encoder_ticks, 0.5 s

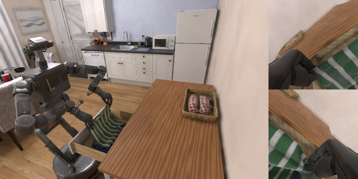R joints 70 39 -100 124 8 -83 97, 447 -107 913, 30 0 -96, 95 -2 30, 0, tips 15 37 125, 22 50 126, 4 48 126, -12 47 122, -28 49 110. L joints 61 51 -86 127 9 -76 85, 450 158 929, 30 -1 -96, -95 2 -30, 0, tips 14 -41 124, 23 -50 126, 5 -49 126, -12 -47 122, -28 -49 109. Torso joints 345. Base. Camera 1111 -766 1674, -35 81 -48, 93 37 -6
2841,2497,911,3455,2145,1099,3156,0,15,37,125,22,50,126,4,48,126,-12,47,122,-28,49,110,2738,2626,1065,3497,2148,1181,3016,0,14,-41,124,23,-50,126,5,-49,126,-12,-47,122,-28,-49,109,345,0,0,2048

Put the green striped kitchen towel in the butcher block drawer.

2787,2495,879,3481,2053,1062,3191,0,17,57,117,20,40,121,5,42,123,-12,48,122,-28,49,110,2692,2636,1021,3528,2047,1166,3066,0,17,-61,117,20,-40,121,5,-43,123,-12,-47,122,-28,-49,109,345,0,0,2048
